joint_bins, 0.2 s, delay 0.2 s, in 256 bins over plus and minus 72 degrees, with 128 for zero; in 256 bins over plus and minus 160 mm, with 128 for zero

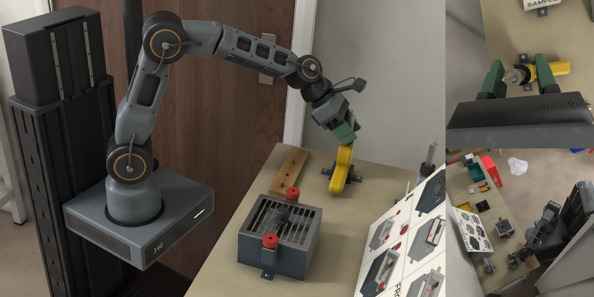R joints -43 11 101 -40 34 57, 497 316 128, 68 15 -72, 22 -98 1, 44. Torso joints 297. Base. Camera 859 -764 740, -48 71 -52, 82 57 2

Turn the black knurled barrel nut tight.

134 127 129 168 124 75 120 128 128 128 128
